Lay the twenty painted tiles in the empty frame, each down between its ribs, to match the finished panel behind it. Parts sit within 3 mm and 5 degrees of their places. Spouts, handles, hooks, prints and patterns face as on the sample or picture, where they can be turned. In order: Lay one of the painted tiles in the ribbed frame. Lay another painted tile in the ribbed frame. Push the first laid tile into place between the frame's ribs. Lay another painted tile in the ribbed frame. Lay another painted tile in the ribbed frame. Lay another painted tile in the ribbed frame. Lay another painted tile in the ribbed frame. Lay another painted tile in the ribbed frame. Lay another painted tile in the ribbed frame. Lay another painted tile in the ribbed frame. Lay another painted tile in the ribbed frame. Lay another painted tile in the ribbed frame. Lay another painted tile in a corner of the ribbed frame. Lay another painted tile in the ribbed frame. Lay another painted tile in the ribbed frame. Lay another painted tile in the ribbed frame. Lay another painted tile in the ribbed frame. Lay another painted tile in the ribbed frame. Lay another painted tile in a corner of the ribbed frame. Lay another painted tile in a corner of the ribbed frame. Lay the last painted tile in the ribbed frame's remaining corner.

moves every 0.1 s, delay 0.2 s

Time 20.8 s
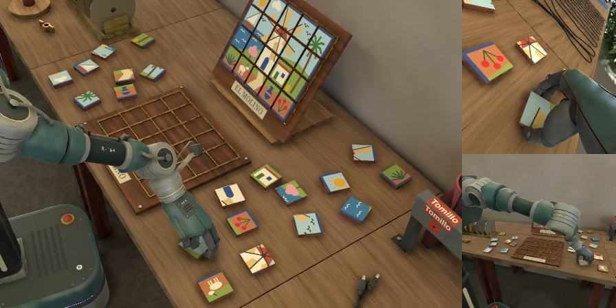C545 R483755433500600499573499431053t515513624i524580625m506581625r490540559l479540554e404656423

R498461516500501500500
R496465532500503500500
R494475549500505500500r499501499l500501499
R492487562501506500500
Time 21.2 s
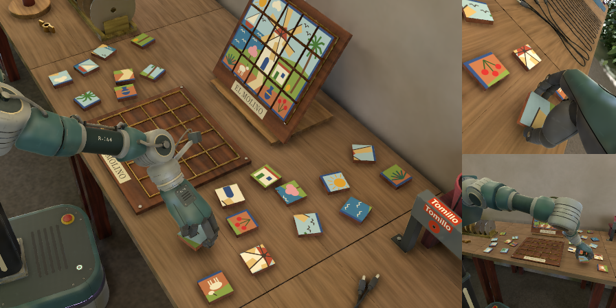C545 R483743437500600499572499430053t515513624i524581625m506581625r490541557l479541552e403649421

R492494568500506501500e519533520
R493498569500507501500r500502499e523536526
R493500569500507500500
R492500568500507500500
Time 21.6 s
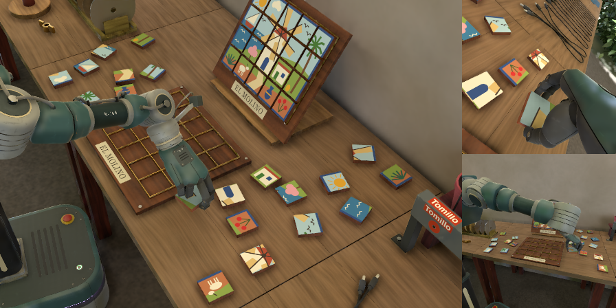C545 R481738461500600500566500425053t515513624i524581625m506581625r490542556l478542551e410660428

R491500569500507500500
R492501567500506500500
R492503564500506500500
R493507553500505501500e517523543
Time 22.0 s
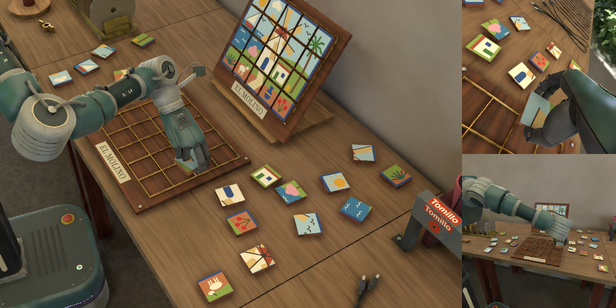C545 R479738489501600500558499418053t515513624i524581625m506581625r490543556l478542551e419676444

R494509539500504501500
R497508522
R498505509
hold
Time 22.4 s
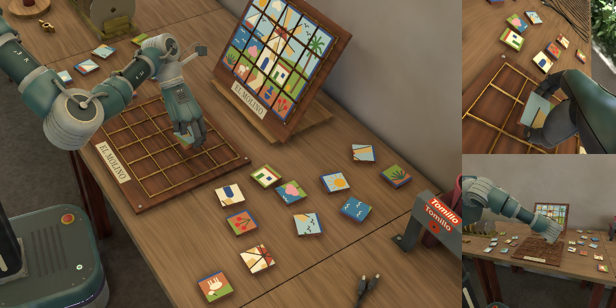C545 R477741508500600500553500415053t515513624i524581625m506581625r490543556l478542551e424684458

hold
hold
R499502502500501500500
R499506503500502499500
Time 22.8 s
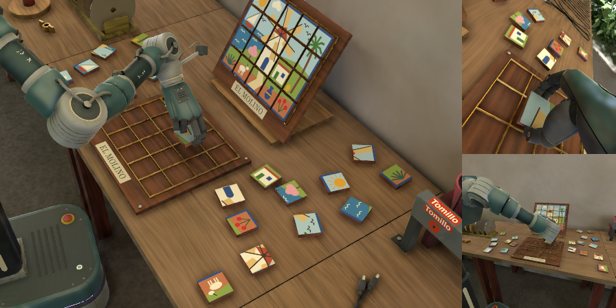C545 R477742509500600500553500415053t515513624i524581625m506581625r490543556l478542551e424684459

R499509503
R499510502500501500500
R499509501
R499507500
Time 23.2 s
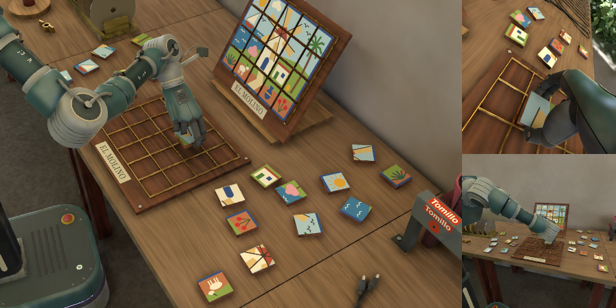C545 R477745510501600500551499414053t515513624i524581625m506581625r490543556l478542551e424686461

R499504500
hold
hold
hold
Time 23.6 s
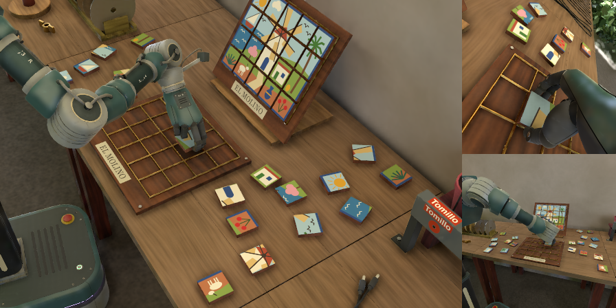C545 R477748510500600500551500414053t515513624i524581625m506581625r490543556l478542551e423687461

R498499500t500507500i500497500m500497500
R498500500t501500500i500499500m500499500
Rt500499500i500501500m500501500
Rt500499500i500502500m500502500
Rt500499500i500503500m500503500
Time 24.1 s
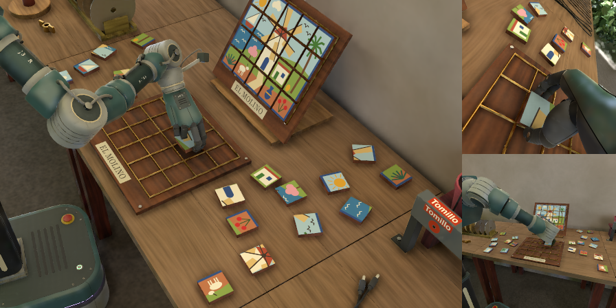C545 R477748510500600500551500414055t515512624i524581625m506582625r490543556l478542551e423687461

R499498500t500498500i500503500m500503500
R499492500t500492500i500508500m500508500r500498504l500499503
R500485499t500491500i500508500
R504479492500501500500r500498507l501498506
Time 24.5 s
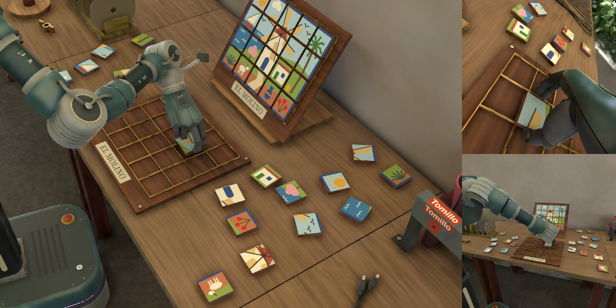C545 R477748510500600500551500414060t515510624i524584625m506585625r490543556l478542551e423686461

R510478482500502500500t500497500
R519483467500504500500l500500503
R527489456500506500500r500500502l500500502e500482480
R532495448500507500500r500500502l500500502e500481480
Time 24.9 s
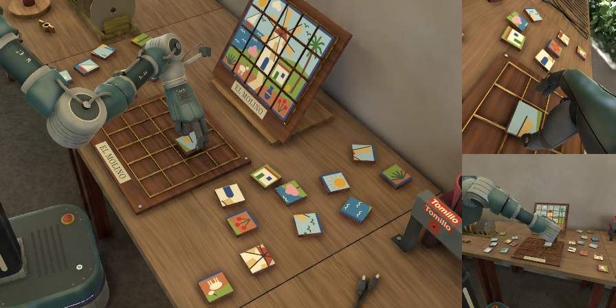C545 R480740505500600500549500413075t515502624i524592625m506591625r490541563l479539557e424682456

R534497446500507499500r500500502
R532502447500507499500r500500502
R529506452500507500500
R522512464500505500500
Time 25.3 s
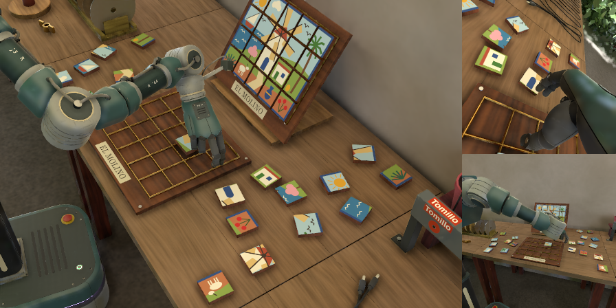C545 R493739484500600500541500409075t515502624i524592625m506592625r490541565l478539559e424676449

R515514476500503499500
R506510489
hold
hold
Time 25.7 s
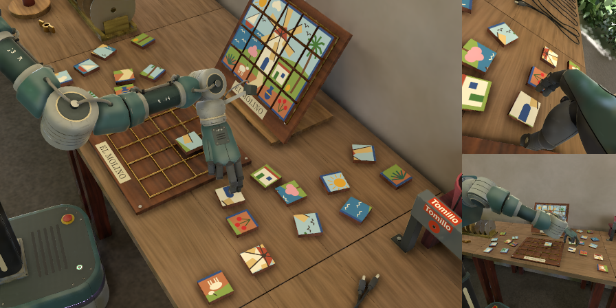C545 R501743470500600500535500406075t515502624i524592625m506592625r490540566l478539559e424676450

hold
hold
R500504501500502500500
R501509501500503500500
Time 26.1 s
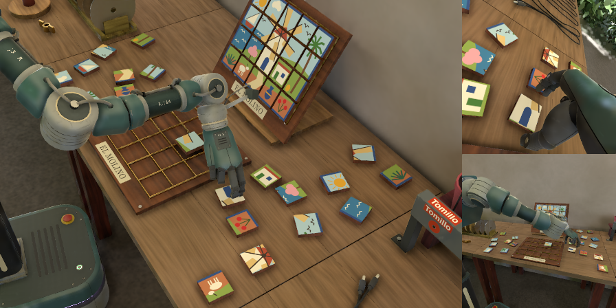C545 R501744470501600500535500406075t515502624i524592625m506592625r490540566l478539559e424676450

R501514502
R500516501500501500500
R499515501
R499511500
